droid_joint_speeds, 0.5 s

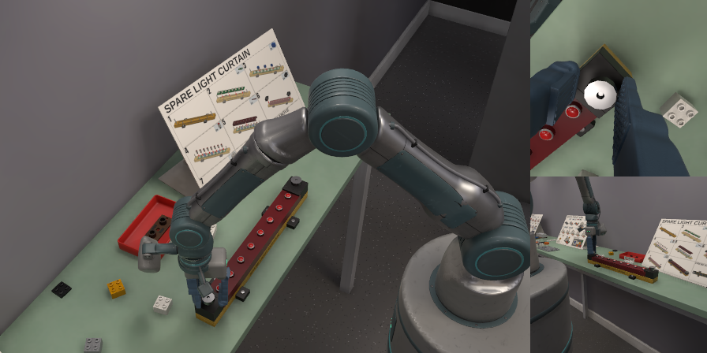R joints -22 41 102 -1 37 86, 547 205 66, 0 -1 -100, 90 45 0, 36. Torso joints 245. Base. Camera 75 899 1276, 30 -64 -71, -91 -42 0

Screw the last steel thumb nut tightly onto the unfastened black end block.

[-0.05, -0.03, 0.07, 0.00, -0.05, -2.05, 0.60, 0.000, 0.000, 0.000, 0.000]
